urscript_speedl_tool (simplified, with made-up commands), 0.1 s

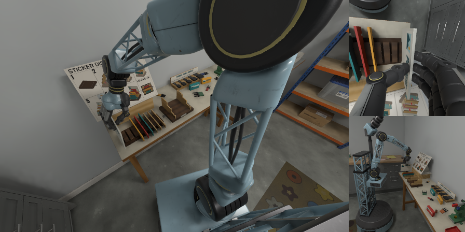R -297 479 393, -27 94 -21, -75 -34 -57, 2, tips 0 -5 173, 30 20 179, 0 21 179, -30 20 179. Base. Camera 1508, 0 74 67, 100 0 0

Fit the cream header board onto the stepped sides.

speedl(in_tool([-0.022, -0.030, -0.214, 0.01, -0.13, 0.34]), a=5)
rq_move(255)
set_thumb([0.000, 0.000, 0.000])
set_index([0.000, 0.000, 0.000])
set_middle([0.000, 0.000, 0.000])
set_ring([0.000, 0.000, 0.000])
set_base([0.000, 0.000, 0.00])
